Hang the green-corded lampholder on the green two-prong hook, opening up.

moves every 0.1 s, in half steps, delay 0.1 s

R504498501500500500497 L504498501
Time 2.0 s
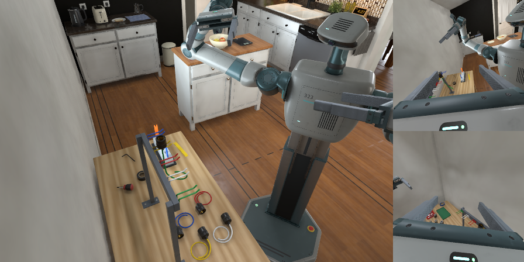C539 R503576452477526406406518528128e490619566 L579589388440526576580520556128e658647341

R500508498502502500500
R491522494506506497494
R477548488513512495500
R464572480519518492492
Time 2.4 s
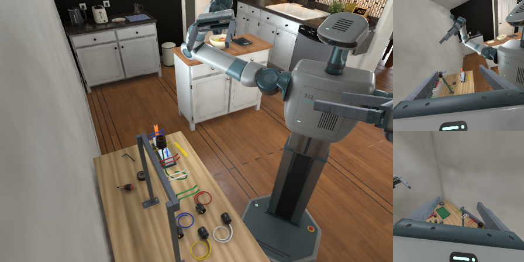C539 R502578452476528407406518529119e489620566 L579589388440526576580520556128e658647341

R453594474525524491500
R444610470528528489493
R439620469532530488500
R439622469532530488492
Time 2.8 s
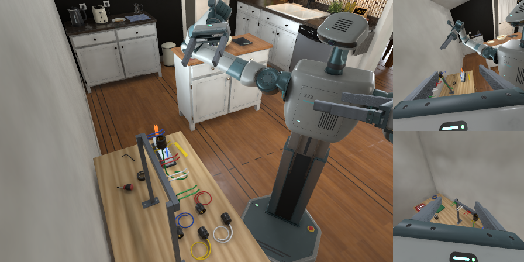C539 R494593447467541415412519543104e490618566 L579589388440526576580520556128e658647341

R440624471532530488500
R440624471532530488492
R440624471532532488500
R440624471534532488493
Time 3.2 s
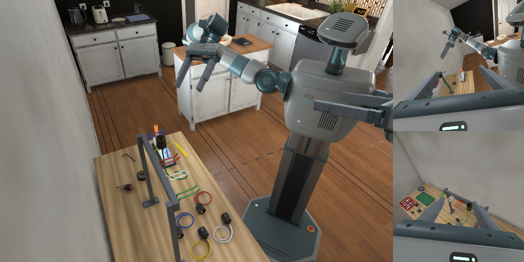C539 R484613442458558430422516560088e492609565 L579589388440526576580520556128e658647341

R440622471534532488500
R440622471532530488494
R442616472530528488500
R446610473528528489497
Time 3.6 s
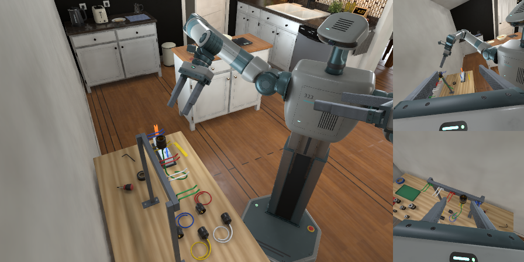C539 R473632438452572450434508575075e494592557 L579589388440526576580520556128e658647341

R455592478524524489500
R468572483519518492500
R480546490511512496500
hold
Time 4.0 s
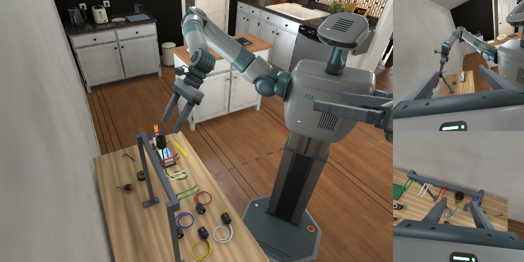C539 R466647434451581466444501583072e493582543 L579589387440526576580520556128e658647341

hold
R502500502
hold
hold
